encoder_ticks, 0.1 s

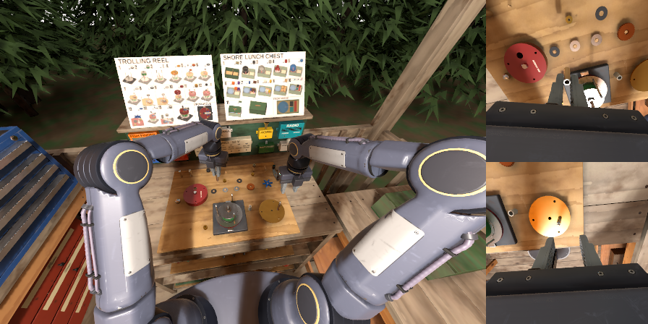R joints 6 15 9 107 -26 61 16, 414 -248 184, 0 0 -100, 0 -100 0, 40. L joints -23 47 0 71 -20 71 11, 545 40 181, 1 0 -100, -34 -94 0, 10. Torso joints 565. Base. Camera 54 -12 722, 71 -10 -70, -14 -99 0
2121,2224,2153,3267,1753,2745,2230,40,1787,2580,2046,2859,1824,2852,2168,10,565,0,0,2048

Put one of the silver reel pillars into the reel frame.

2121,2224,2153,3267,1753,2744,2231,40,1732,2537,2052,2937,1830,2839,2233,0,565,0,0,2048
